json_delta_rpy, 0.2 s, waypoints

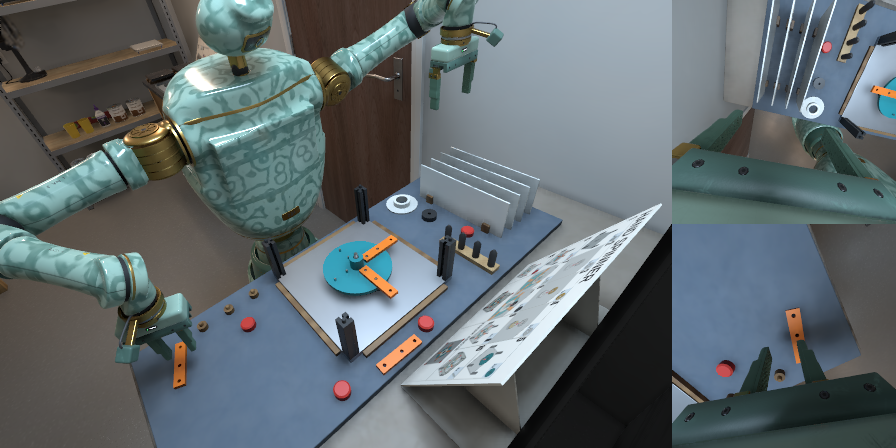R 383 -399 880, 0 1 -100, -33 -95 -1, 36. L 384 393 1109, 0 0 -100, 0 -100 0, 110. Base. Camera 893 -313 1452, -65 40 -65, 62 78 -13

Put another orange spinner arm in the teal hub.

{"right": {"position": {"x": -6.8, "y": -19.8, "z": -23.4}, "rotation": {"roll": -0.7, "pitch": 0.0, "yaw": -1.0}}, "left": {"position": {"x": 0.4, "y": 0.2, "z": -0.2}, "rotation": {"roll": 0.1, "pitch": 0.0, "yaw": 0.0}}}
